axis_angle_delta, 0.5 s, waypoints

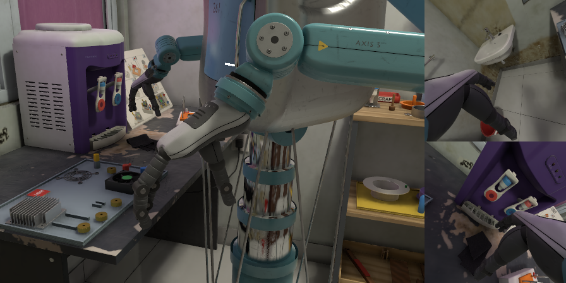R 160 -494 840, -7 -2 -100, 48 -88 -1, 96, tips 15 -11 123, 21 105 125, 4 105 125. L 350 340 921, 0 0 -100, -100 0 0, 96, tips 15 12 123, 21 -106 124, 4 -106 125. Base. Camera 533 788 1163, -41 -86 -31, -90 43 2

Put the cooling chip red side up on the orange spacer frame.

right position: 11.5 7.7 -0.3; rotation: 0.04 0.00 1.00 33.0; thumb: 0.0 0.0 0.0; index: 0.0 0.0 0.0; middle: 0.0 -0.1 0.0
left position: 0.0 0.0 0.0
base: 0.0 0.0 0.0
